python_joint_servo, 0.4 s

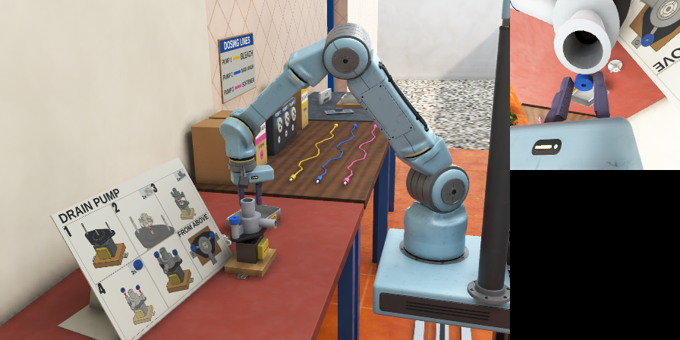R joints -38 31 -35 107 8 57 31, 526 102 152, 0 0 -100, 82 58 0, 33. Torso joints 546. Base. Camera 51 1283 643, 33 -89 -30, -94 -33 -5
arm.servo_j([-0.666, 0.536, -0.614, 1.875, 0.133, 0.994, 0.543])
arm.gripper.move(0.033)
torso.move(0.546)
base.move(0.000, 0.000, 0.000)

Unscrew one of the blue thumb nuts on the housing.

arm.servo_j([-0.810, 0.623, -0.886, 1.873, 0.306, 1.093, 1.230])
torso.move(0.545)
